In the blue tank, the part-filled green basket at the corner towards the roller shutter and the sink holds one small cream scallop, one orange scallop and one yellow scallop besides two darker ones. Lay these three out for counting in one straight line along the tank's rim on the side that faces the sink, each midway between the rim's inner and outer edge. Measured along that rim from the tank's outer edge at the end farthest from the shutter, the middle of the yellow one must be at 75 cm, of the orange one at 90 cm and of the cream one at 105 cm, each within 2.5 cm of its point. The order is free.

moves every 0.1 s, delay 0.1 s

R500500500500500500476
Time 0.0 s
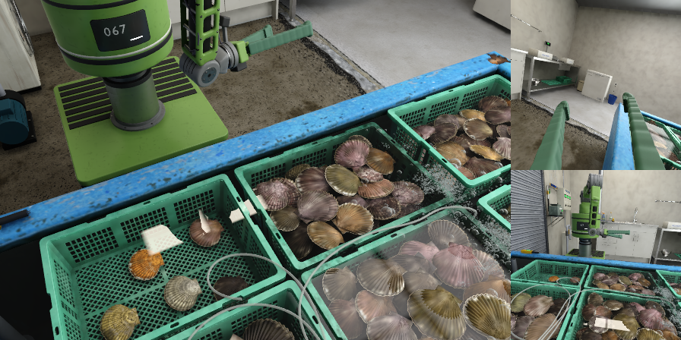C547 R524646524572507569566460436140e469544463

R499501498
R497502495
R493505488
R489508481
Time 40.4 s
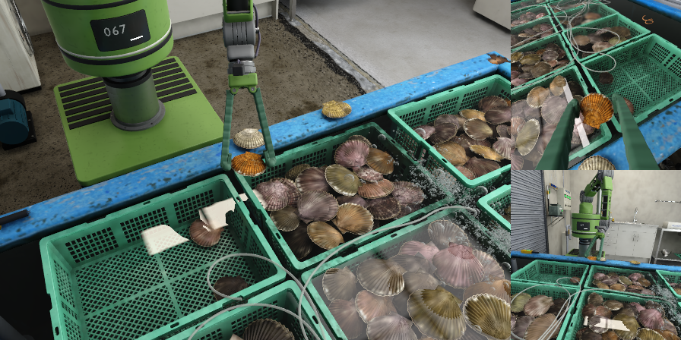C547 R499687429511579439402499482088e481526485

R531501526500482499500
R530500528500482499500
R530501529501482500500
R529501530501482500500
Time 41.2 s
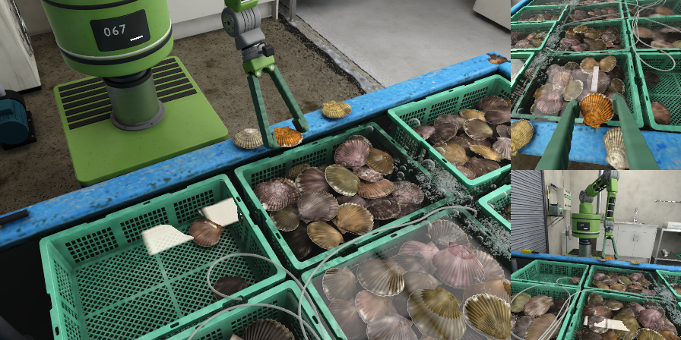C547 R524688459540579453425499434088e487526499

R514506539501491499500
R511508534501495499500
R509510529501497500500
R507512524
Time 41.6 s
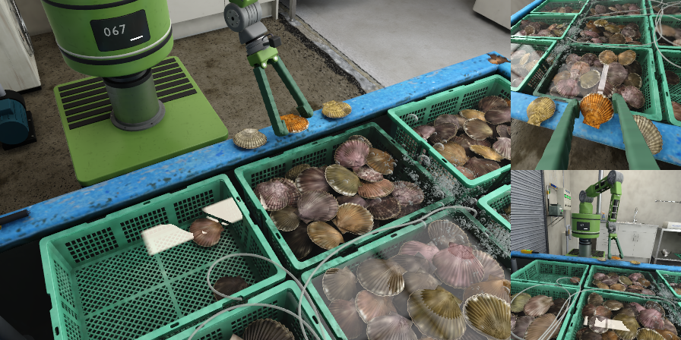C547 R529692476545579458432500427088e492530509

R505513518
R503512513
R501511509
R501508505
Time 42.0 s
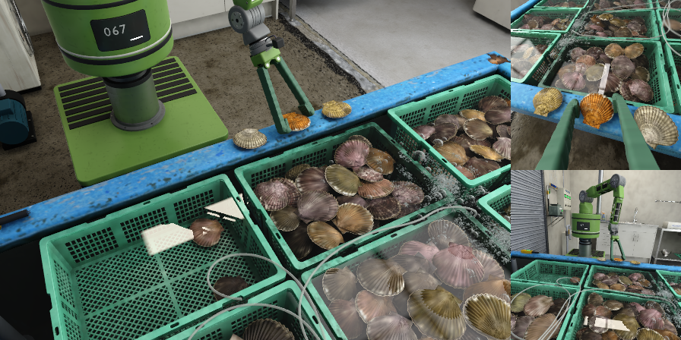C547 R531698481545579458432500427088e494535515

R500505503500499500500
hold
hold
hold
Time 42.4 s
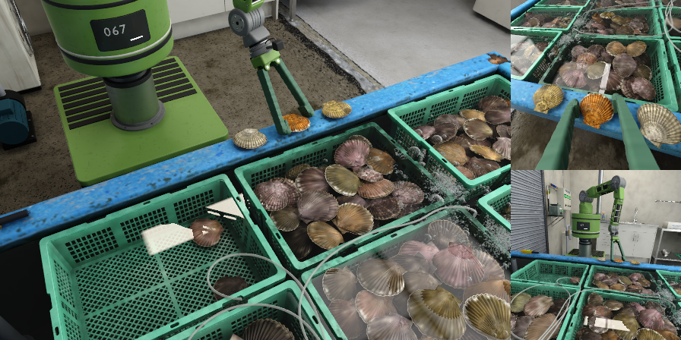C547 R531698481545579458432500426088e495537516

R500500500500501500530
hold
R500500500500500500500
hold
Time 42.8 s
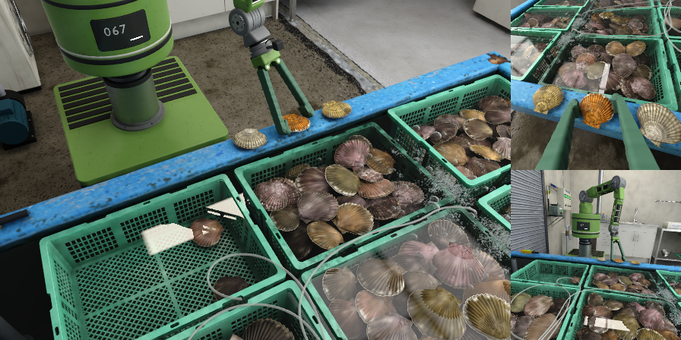C547 R531699481545579458432500427089e495537516

hold
hold
hold
hold
